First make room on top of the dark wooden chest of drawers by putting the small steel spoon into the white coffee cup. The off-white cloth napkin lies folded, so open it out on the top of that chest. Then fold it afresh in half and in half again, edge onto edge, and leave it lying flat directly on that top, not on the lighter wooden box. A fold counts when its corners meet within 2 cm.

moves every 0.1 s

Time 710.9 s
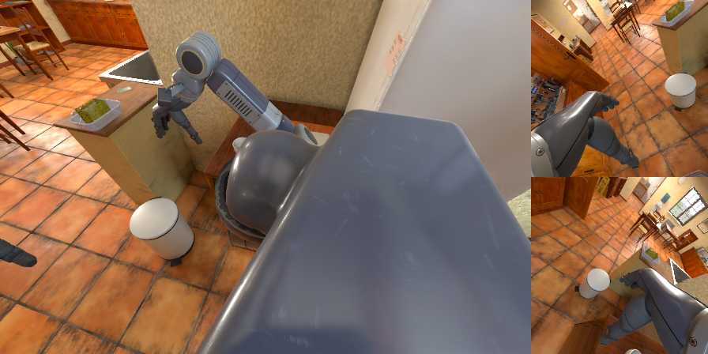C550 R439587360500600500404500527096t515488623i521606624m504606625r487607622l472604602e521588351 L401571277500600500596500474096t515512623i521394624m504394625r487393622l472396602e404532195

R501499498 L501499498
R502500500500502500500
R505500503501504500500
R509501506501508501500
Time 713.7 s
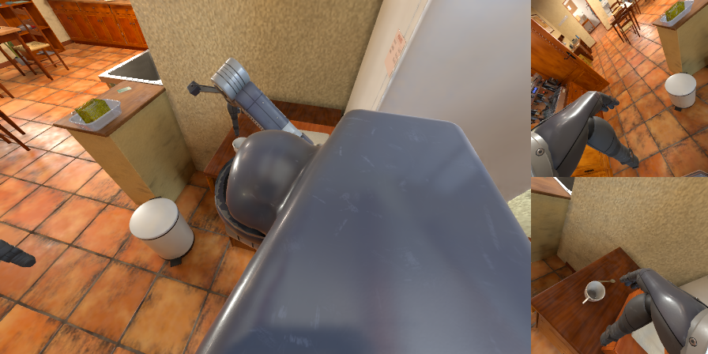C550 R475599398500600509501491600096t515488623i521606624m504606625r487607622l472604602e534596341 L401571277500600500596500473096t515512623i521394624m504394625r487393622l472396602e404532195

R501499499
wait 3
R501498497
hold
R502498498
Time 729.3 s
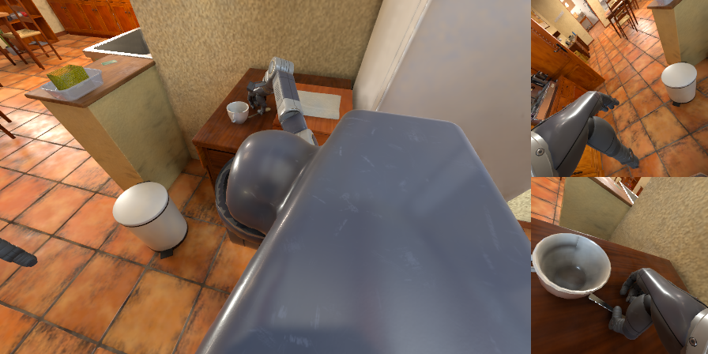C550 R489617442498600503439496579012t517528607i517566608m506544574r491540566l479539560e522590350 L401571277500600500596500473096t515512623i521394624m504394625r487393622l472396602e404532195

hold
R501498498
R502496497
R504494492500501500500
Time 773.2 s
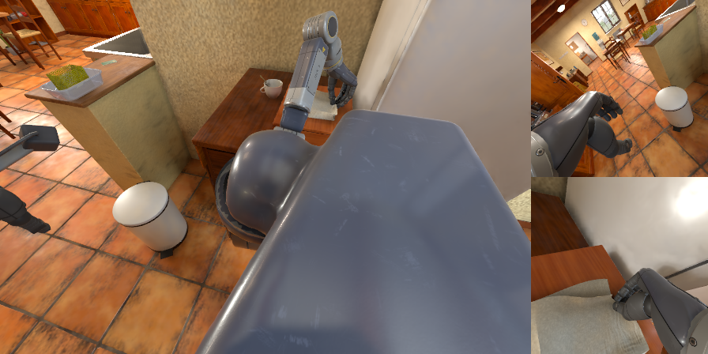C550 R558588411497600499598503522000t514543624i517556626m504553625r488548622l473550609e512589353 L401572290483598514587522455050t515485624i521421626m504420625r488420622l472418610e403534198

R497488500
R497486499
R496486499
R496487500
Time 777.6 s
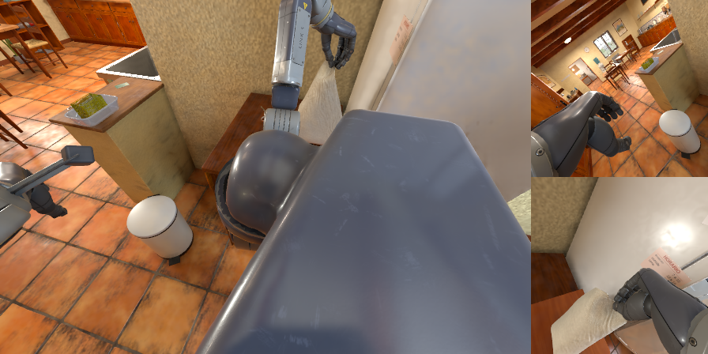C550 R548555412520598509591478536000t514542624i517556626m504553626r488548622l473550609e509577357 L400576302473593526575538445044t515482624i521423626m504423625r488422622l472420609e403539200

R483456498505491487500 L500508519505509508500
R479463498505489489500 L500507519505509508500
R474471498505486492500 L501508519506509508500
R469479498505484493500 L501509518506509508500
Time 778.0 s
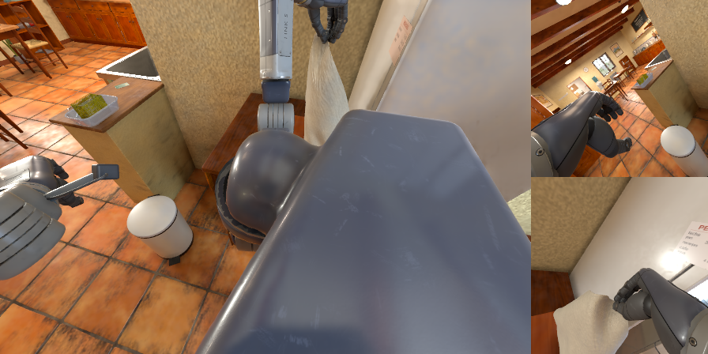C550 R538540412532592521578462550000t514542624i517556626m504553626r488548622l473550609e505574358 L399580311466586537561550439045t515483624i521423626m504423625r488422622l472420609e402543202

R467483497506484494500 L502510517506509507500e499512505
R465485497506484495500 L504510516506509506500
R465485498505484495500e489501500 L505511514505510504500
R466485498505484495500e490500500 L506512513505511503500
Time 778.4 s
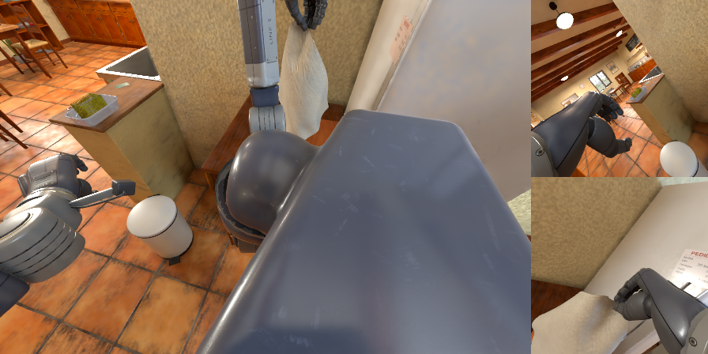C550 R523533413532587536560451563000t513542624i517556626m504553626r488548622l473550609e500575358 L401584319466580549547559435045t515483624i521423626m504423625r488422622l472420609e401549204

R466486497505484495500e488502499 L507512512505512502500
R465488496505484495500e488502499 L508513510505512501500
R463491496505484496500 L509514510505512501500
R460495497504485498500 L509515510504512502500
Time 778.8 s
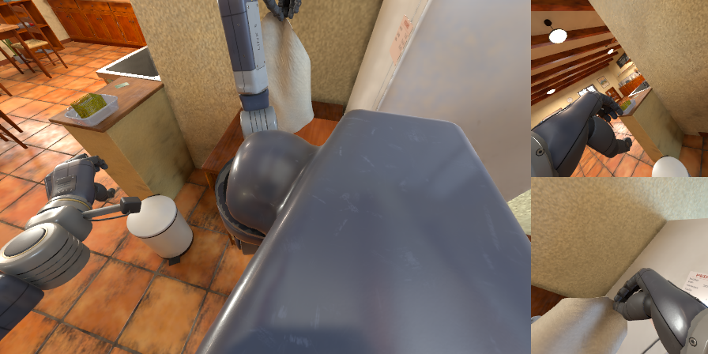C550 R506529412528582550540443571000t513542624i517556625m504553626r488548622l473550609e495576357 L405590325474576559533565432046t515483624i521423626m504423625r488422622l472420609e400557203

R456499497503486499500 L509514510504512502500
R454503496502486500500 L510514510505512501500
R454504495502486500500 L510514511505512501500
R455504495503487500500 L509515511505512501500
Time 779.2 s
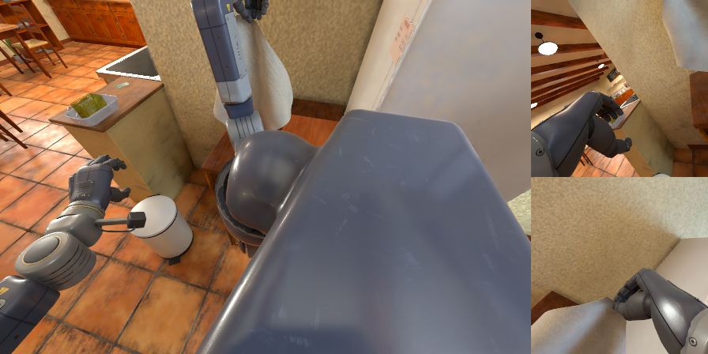C550 R485530412517580558524440576000t513542624i517556625m504553626r488548622l473550609e487579355 L409597331484572568519570431046t515483624i521423626m504423625r488422622l472420609e401569202

R455505495503487500500 L510514511505512502500
R456505495502486499500e486509493 L510514510505512502500
R457504496502486499500e488507494 L509514510505512501500
R462504496502488500500e489507494 L508513508504510501500
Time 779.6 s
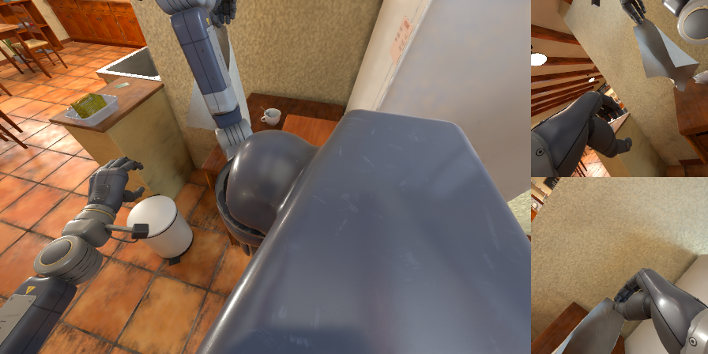C550 R465533411506578563507437577000t513542624i517556625m504553626r488548622l473550609e480583352 L413604336495567575505575434046t515483624i521423626m504423625r488422622l472420609e405585203

R469503496502491500500 L507510507503508501500
R479501497501493500500 L505506504502506501500
R488501498 L503504502502504500500
R495500498500498500500
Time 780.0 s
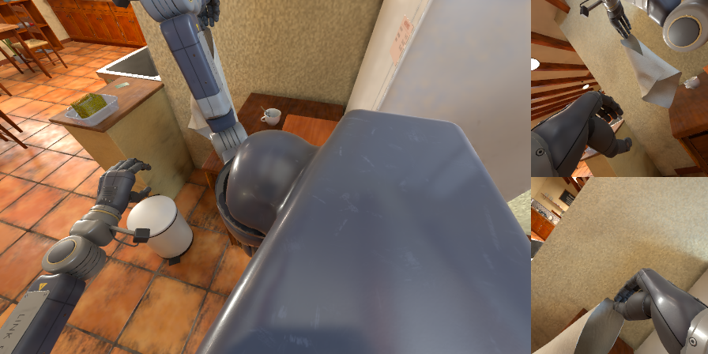C550 R456534410501577564501436577000t513542624i517556625m504553626r488548622l473550609e477585351 L415607339501564576500576436046t515483624i521423626m504423625r488422622l472420609e410593205

hold
L501498498
hold
hold
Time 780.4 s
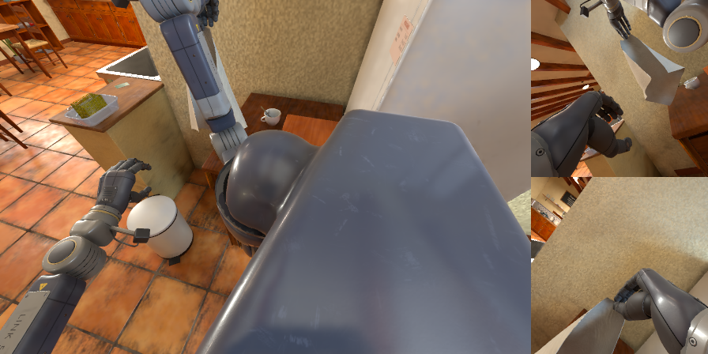C550 R456534410500577564500436577000t513542624i517556625m504553626r488548622l473550609e477585351 L415607339501564577500577436046t515483624i521423626m504423625r488422622l472420609e410593205

hold
L501499498
L501498497
hold
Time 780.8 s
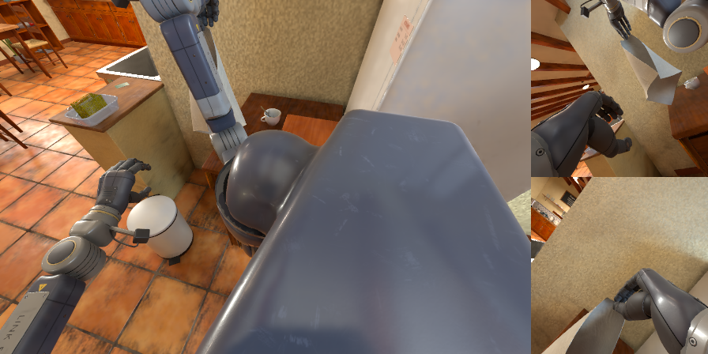C550 R456534410501577564500436577000t513542624i517556625m504553626r488548622l473550609e477585351 L415606338501564577500577436046t515483624i521423626m504423625r488422622l472420609e410593205

hold
hold
hold
hold
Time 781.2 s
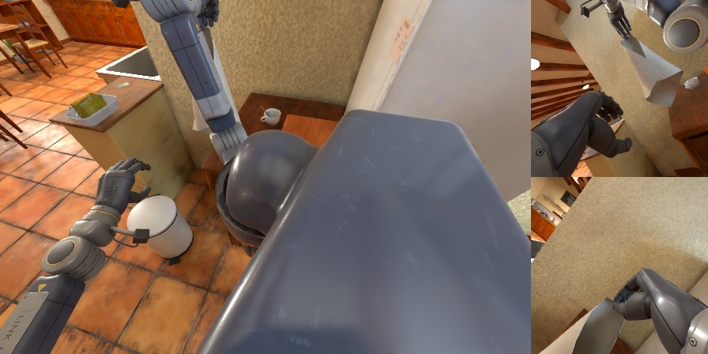C550 R456534410501577564500436577000t513542624i517556625m504553626r488548622l473550609e477585351 L415606338501564577500577436046t515483624i521423626m504423625r488422622l472420609e409593205

hold
hold
hold
hold
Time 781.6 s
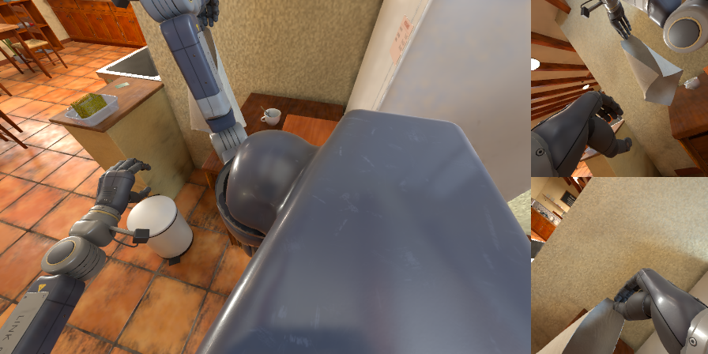C550 R456534410501577564500436577000t513542624i517556625m504553626r488548622l473550609e477585351 L415606338501564577500577436046t515483624i521423626m504423625r488422622l472420609e409593205

hold
hold
hold
hold
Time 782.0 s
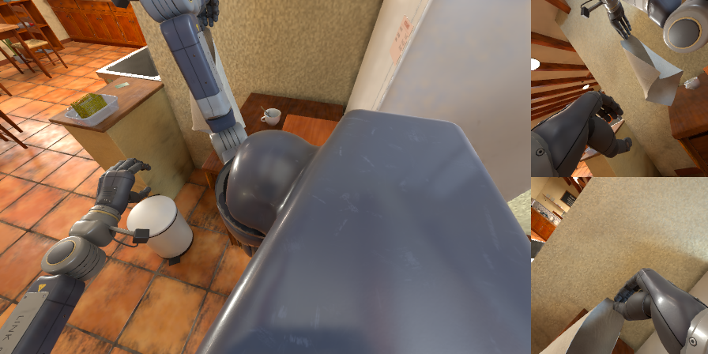C550 R456534410501577564500436577000t513542624i517556625m504553626r488548622l473550609e477585351 L415606338501564577500577436046t515483624i521423626m504423625r488422622l472420609e409593205

hold
hold
hold
hold
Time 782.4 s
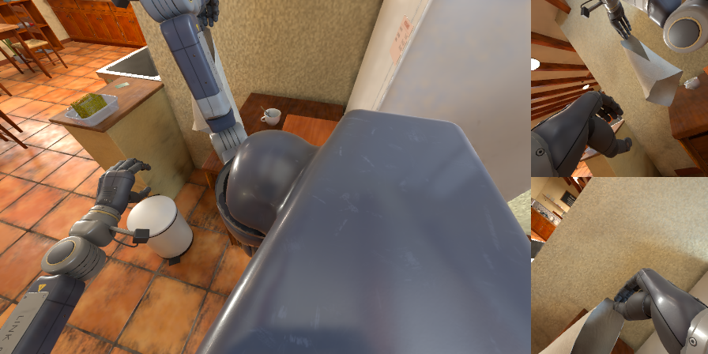C550 R456534410501577564500436577000t513542624i517556625m504553626r488548622l473550609e477585351 L415606338501564577500577436046t515483624i521423626m504423625r488422622l472420609e409593205

hold
hold
hold
hold
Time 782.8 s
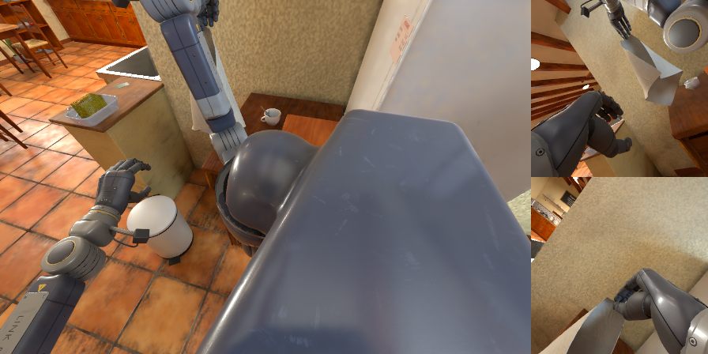C550 R456534410501577564500436577000t513542624i517556625m504553626r488548622l473550609e477585351 L415606338501564577500577436046t515483624i521423626m504423625r488422622l472420609e409593205

hold
hold
hold
hold
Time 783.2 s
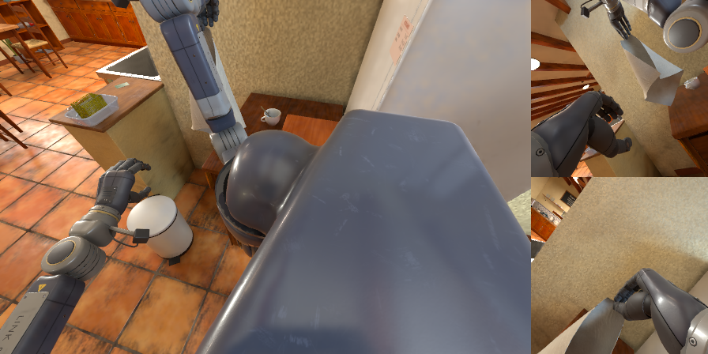C550 R456534410501577564500436577000t513542624i517556625m504553626r488548622l473550609e477585351 L415606338501564577500577436046t515483624i521423626m504423625r488422622l472420609e409593205

hold
hold
hold
hold
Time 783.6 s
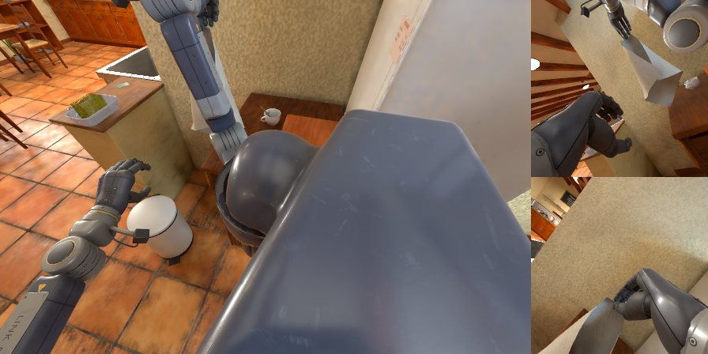C550 R456534410501577564500436577000t513542624i517556625m504553626r488548622l473550609e477585351 L415606338501564577500577436046t515483624i521423626m504423625r488422622l472420609e409593205

hold
hold
hold
hold
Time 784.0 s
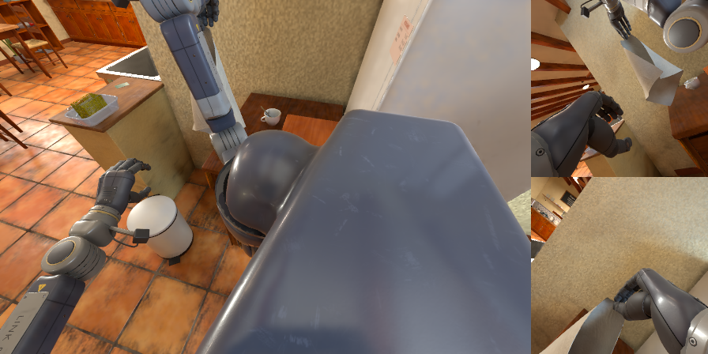C550 R456534410501577564500436577000t513542624i517556625m504553626r488548622l473550609e477585351 L415606338501564577500577436046t515483624i521423626m504423625r488422622l472420609e409593205

hold
hold
hold
hold
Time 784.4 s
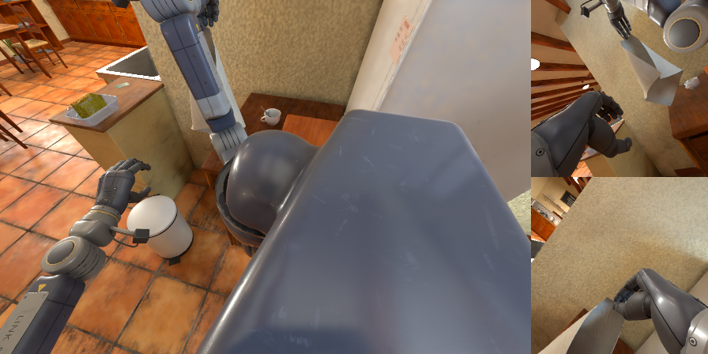C550 R456534410501577564500436577000t513542624i517556625m504553626r488548622l473550609e477585351 L415606338501564577500577436046t515483624i521423626m504423625r488422622l472420609e409593205

hold
hold
hold
hold
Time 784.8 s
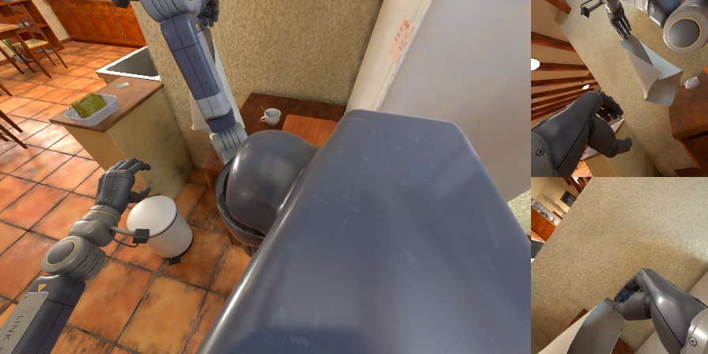C550 R456534410501577564500436577000t513542624i517556625m504553626r488548622l473550609e477585351 L415606338501564577500577436046t515483624i521423626m504423625r488422622l472420609e409593205

hold
hold
hold
hold
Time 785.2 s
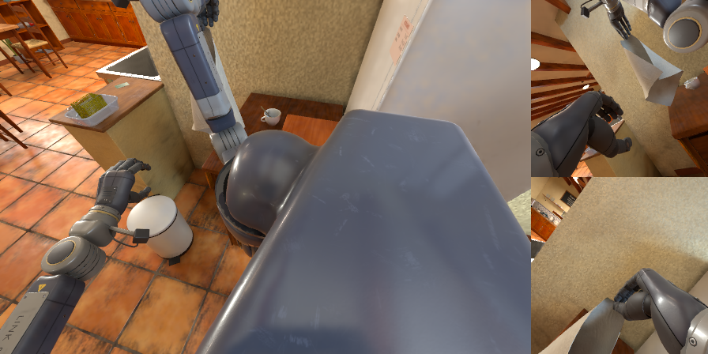C550 R456534410501577564500436577000t513542624i517556625m504553626r488548622l473550609e477585351 L415606338501564577500577436046t515483624i521423626m504423625r488422622l472420609e409593205

hold
hold
hold
hold
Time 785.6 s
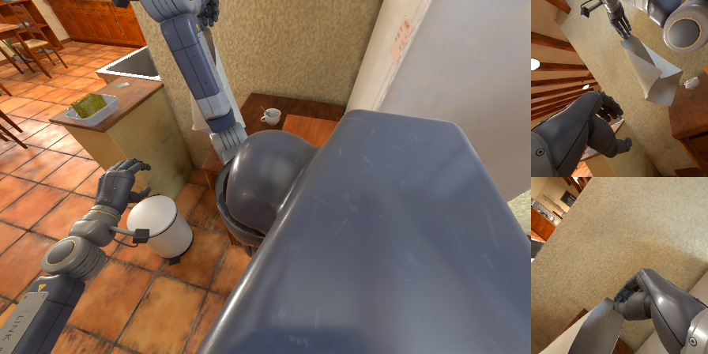C550 R456534410501577564500436577000t513542624i517556625m504553626r488548622l473550609e477585351 L415606338501564577500577436046t515483624i521423626m504423625r488422622l472420609e409593205

hold
R501499497500501501500 L502499498500499499500
R501499495500502501500 L502499497501499498500
R501500493499504500500 L502499497501498495500
R500501490498507500500 L503499496502497493500
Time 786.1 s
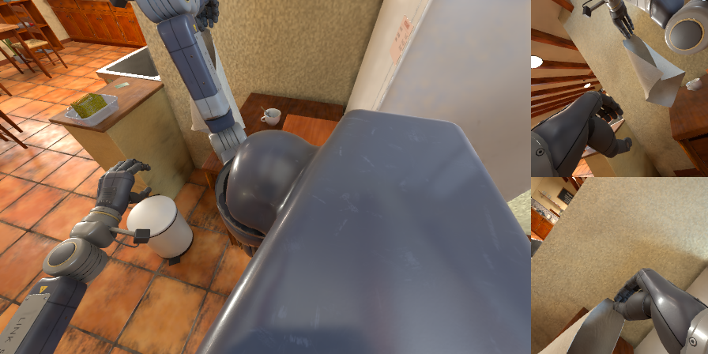C550 R456534409502577563503437577000t513542624i517556625m504553626r488548622l473550609e476585350 L415606338502564577504577436046t515483624i521423626m504423625r488422622l472420609e410594204

R500501488498509501500 L504498495503496490500
R500501486498511501500 L504498494503495488500
R501501485497512501500 L505498494503494487500
R501501485497512501500e487495496 L505498494503494486500
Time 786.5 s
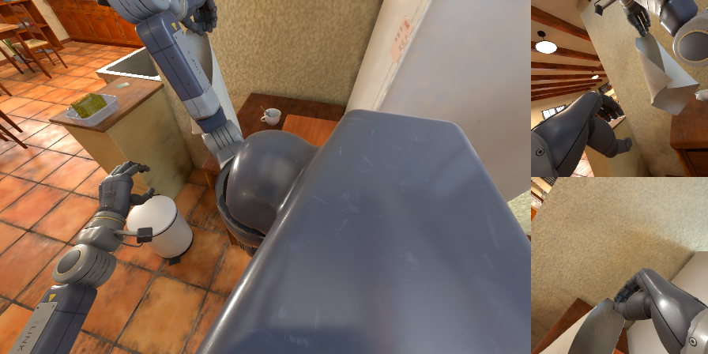C550 R456535404511580559517440578000t513542624i517556625m504553626r488548622l473550609e472583350 L417606336507559580522577441046t515483624i521423626m504423625r488422622l472420609e414601202

R501501485497512501500e481497492 L505499494503495486500
R500502485497512501500e479498490 L505499494503495486500
R500502485497512501500e479497489 L504499495504494487500
R501502485497512501500e479497488 L505498495504494487500
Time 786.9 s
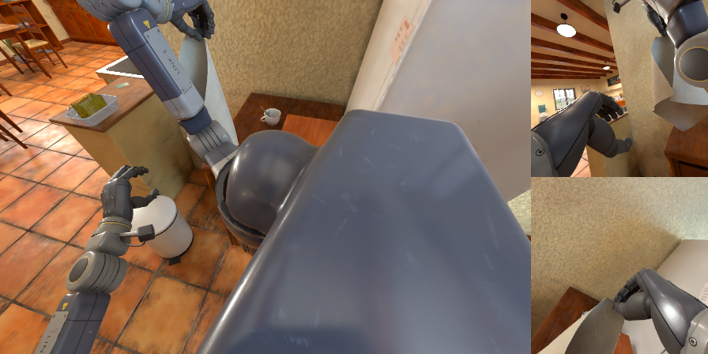C550 R456537398520583553532444576000t513542624i517556625m504553626r488548622l473550609e464581346 L419605335512553584543573447046t515483624i521423626m504423625r488422622l472420609e420610201

R501502485497512501500e480497488 L506499494503494486500
R501502486497512501500e482497488 L506498494503494486500e515514499
R501502486497512501500e482496488 L505498494503494487500
R501502485497512501500e480496485 L504498494504494487500
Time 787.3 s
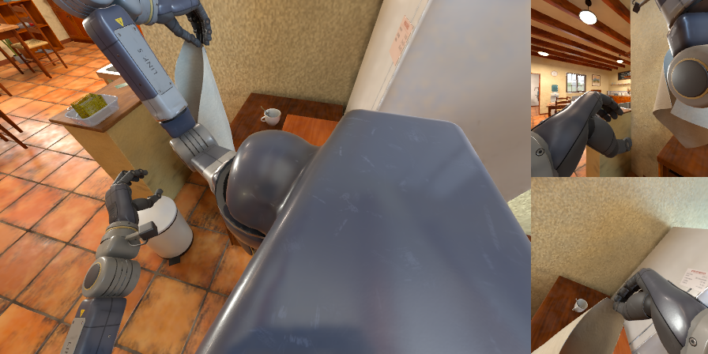C550 R457538392527585545546448572000t513542624i517556625m504553626r488548622l473550609e456580341 L421604333515547587562564455046t515483624i521423626m504423625r488422622l472420609e427616200

R501502485497512501500e478498481 L505499494504495487500
R501502485498512502500e478497480 L506499494503495486500
R501502485498512502500e479497479 L505499494503494486500
R501502485498512502500e480495479 L505499495503494487500
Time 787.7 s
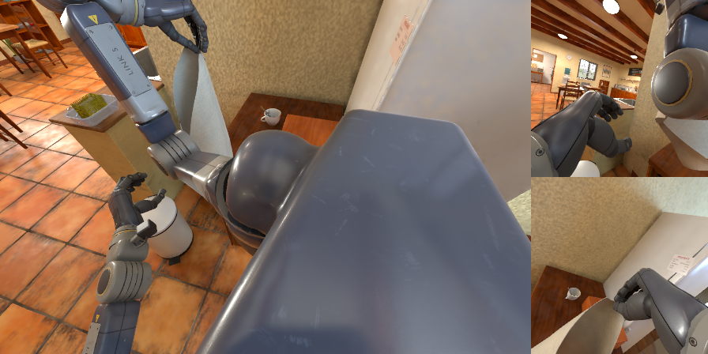C550 R457540386532588536560452564000t513542624i517556625m504553626r488548622l473550609e447579332 L423604331516539591578552464046t515483624i521423626m504423625r488422622l472420609e436622200

R501502485499512502500e482496479 L506499495503494487500
R502502484499512502500e482494478 L505498494503494487500
R502502484498512502500e484493479 L505499494504494486500
R501502485498512502500e485490480 L505498494504494486500
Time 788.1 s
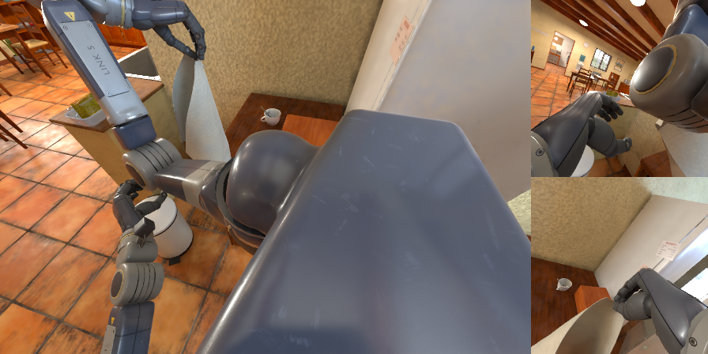C550 R457541379535590528572456553000t514542624i517556625m504553626r488548622l473550609e439576323 L425603329515531594590536474046t515483624i521423626m504423625r488422622l472420609e444626201

R501502485498513502500e485489478 L506499494503495487500
R502502485499512502500e485488476 L506499495503495487500
R502502486499511502500e487487478 L505499495503494487500
R502502487499511502500e489485480 L505498495503495488500
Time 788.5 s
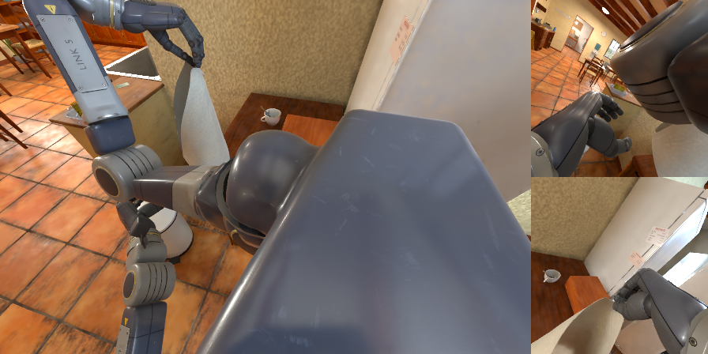C550 R457542373536591519582459540000t514542624i517556626m504553626r488548622l473550609e433571313 L427603327513524596597518483046t515483624i521423626m504423625r488422622l472420609e448628202

R502501488499510502500e491485482 L505498495503496490500
R501501489499508502500e493487484 L504499496502496491500
R501501491499506501500e495490488 L503499497502497493500
R501500493499505501500e496490489 L503499497501498495500
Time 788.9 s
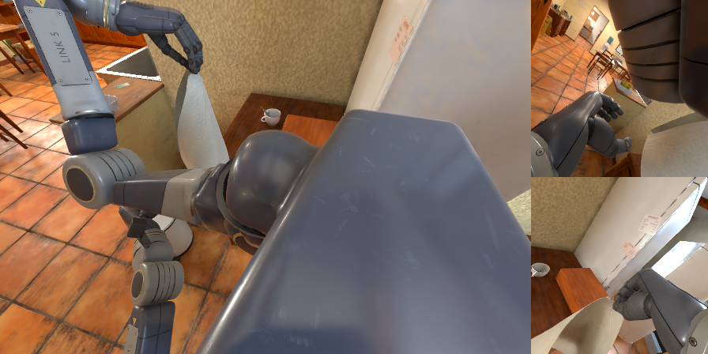C550 R458544369536592513588462529000t514542624i517556626m504553626r488548622l473550609e429566306 L428603326510519598599504489046t515483624i521423626m504423625r488422622l472420609e451628203

R501500495e497492492 L502499497501498496500
R501500496500502500500e498495494
hold
R502499498 L501500499
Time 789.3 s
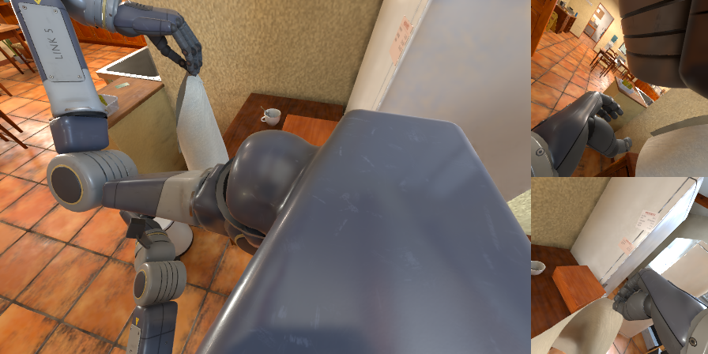C550 R458544368536593511589462526000t514542624i517556626m504553626r488548622l473550609e428564303 L428602326509517598600501491046t515483624i521423626m504423625r488422622l472420609e451628203

hold
hold
hold
hold
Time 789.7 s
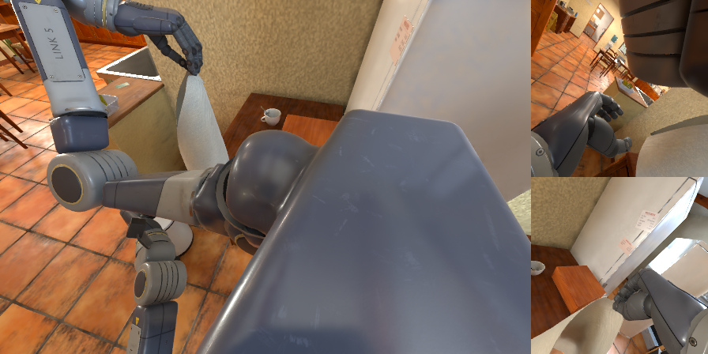C550 R458544368536593511589462526000t514542624i517556626m504553626r488548622l473550609e428564303 L428603326509517598600501491046t515483624i521423626m504423625r488422622l472420609e451628203

hold
hold
hold
hold
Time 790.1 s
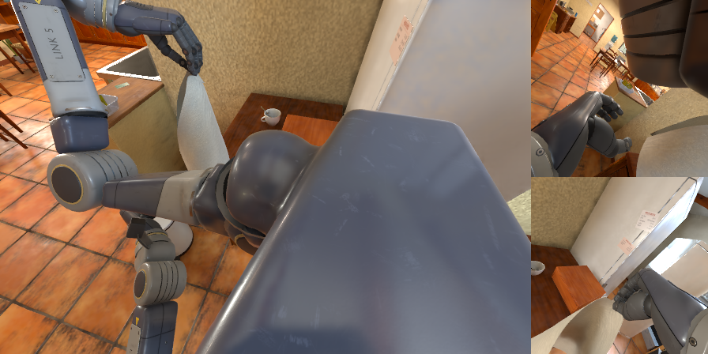C550 R458544368536593511589462527000t514542624i517556626m504553626r488548622l473550609e428564303 L428602326509517598600501491046t515483624i521423626m504423625r488422622l472420609e451628203

hold
R501499498500500501500
hold
hold
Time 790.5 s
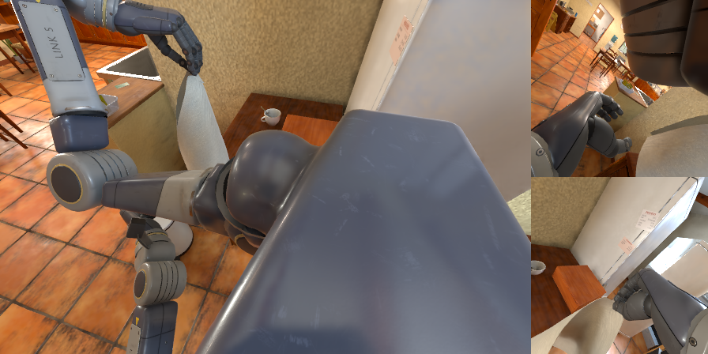C550 R458544368535593511589463527000t514542624i517556626m504553626r488548622l473550609e428563303 L428602326509517598600501491046t515483624i521423626m504423625r488422622l472420609e451628203

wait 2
L500499502500501500500t500496500i500505500m500504500r500504500l500506501
L499499507501502499500t500495500m500505500r500505500l500507501
L497500515502504499500i500505500m500505500r500505500
L496501521502505500500t500499500i500501500m499500500r500504500l500502500
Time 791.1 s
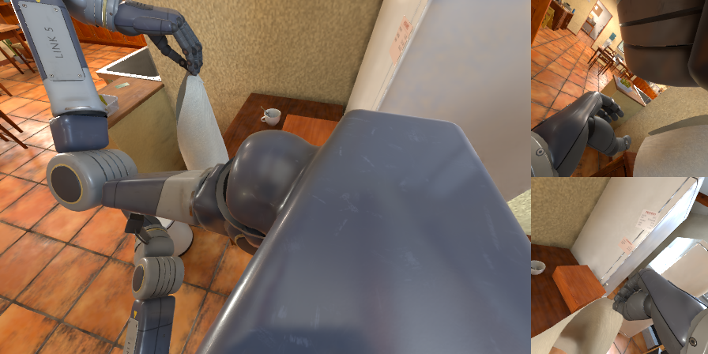C550 R458544368535593511589463527000t514542624i517556626m504553626r488548622l473550609e428563303 L428602329511516598599500488038t515480624i521427626m504427625r488426622l472426610e449627206

L496500525502506500500t501490499i500506499m500502500
L496500526502507499500t500498500i500501500
L495500526502507499500t500492498i500505499m500503499
R501499498 L496500525502506500500t499503500i500498500m500501500
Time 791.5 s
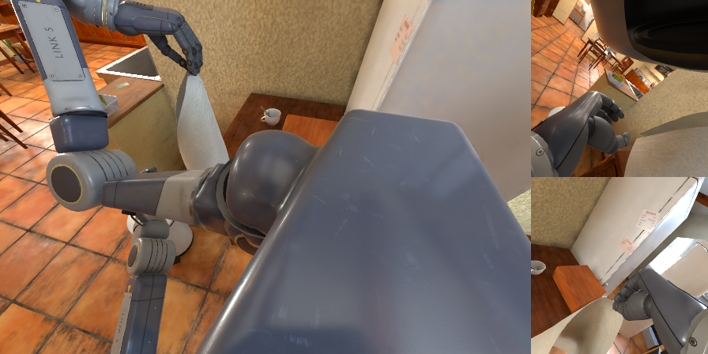C550 R458544368535593511589463527000t514542624i517556626m504553626r488548622l473550609e428563303 L426603342522513597597500478029t515474624i521431625m504429625r488429622l472427609e444622213

L497500525502506500500
L498500525502506499500
L501501526t500502501
L505502525m500499500
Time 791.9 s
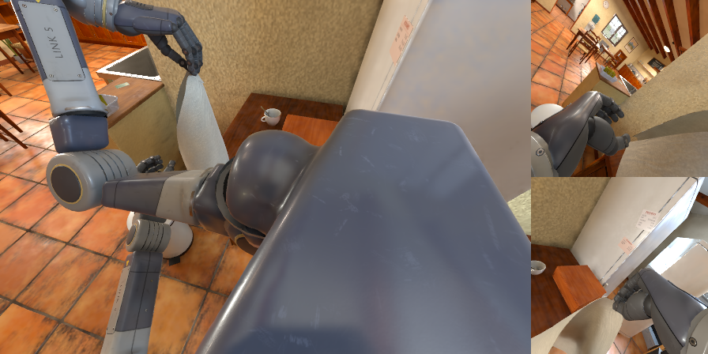C550 R458544368535593511589463527000t514542624i517556626m504553626r488548622l473550609e429563303 L425603354530510595595499470032t515477624i521429625m504430625r488429622l472427609e442616222

L508502523e509487523
L508501521
L507501518
L507501515
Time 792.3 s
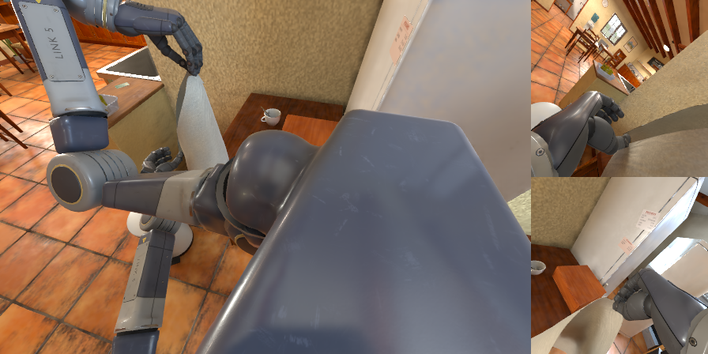C550 R458544368535593511589463527000t514542624i517556626m504553626r488548622l473550609e428564303 L428605364530510595595499470033t515477625i521429625m504429625r488429622l472427609e447611231

L505500512
L504500509
L503500505e511496509
L502500502e510499506
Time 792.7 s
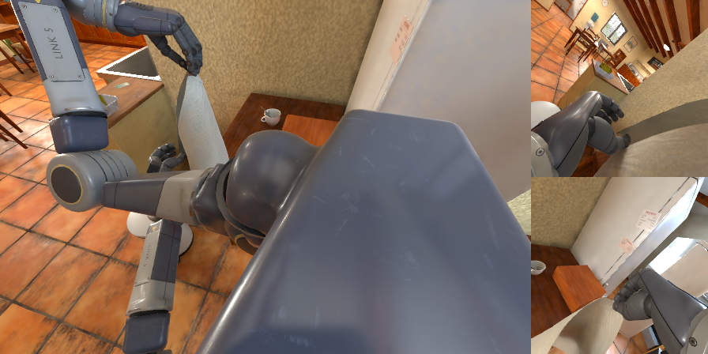C550 R458544367535593511589463527000t514542624i517556626m504553626r488548622l473550609e428564303 L429605369530510595595499470033t515477625i521429625m504429625r488429622l472427609e452609236

L502499500
hold
hold
hold
hold
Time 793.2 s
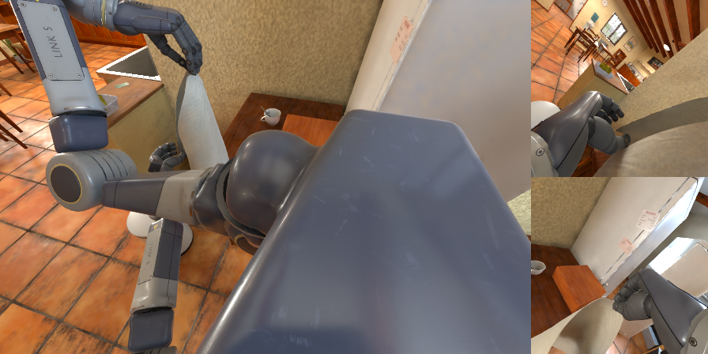C550 R458544367535593511589463527000t514542624i517556626m504553626r488548622l473550609e428563303 L430605369530511595596499470033t515477625i521429625m504429625r488429622l472427609e453608237

hold
hold
hold
L502499498t500494500i500504500m500505500r500505500l500505500
L503498497
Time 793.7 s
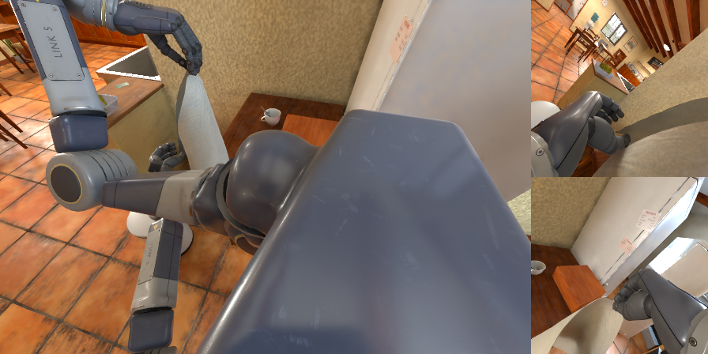C550 R458544367535593511589463527000t514542624i517556626m504553626r488548622l473550609e428563303 L430605369529511595596499470031t515476625i521430625m504430625r488430622l472428609e453608237

L504498497i500504500m500505500r500505500l500505500
L503499498t500495500i500504500m500505500r500505500l500505500
L504499498t500496500i500504500m500505500r500505500l500506500
L504498498t500496500i500504500m500505500r500505500l501506500
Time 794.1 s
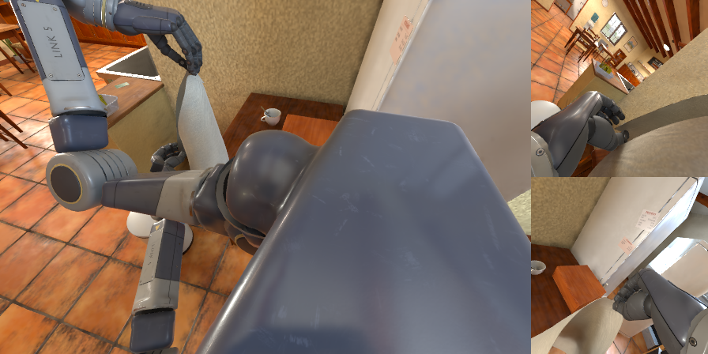C550 R458544367535593511589463527000t514542624i517556626m504553626r488548622l473550609e428563303 L431605369529511595596499470018t515469625i521436625m504437625r488437622l472435610e454609236

L504499497t500495500i500504500m500505500r500505500l501506500
L504499497t500495500i500504500m500505500r500505500l500506500
L503498498t500495500i500504500m500505500r500505500l500506500
L503498498t500495500i500504500m500505500r500506500l500506500
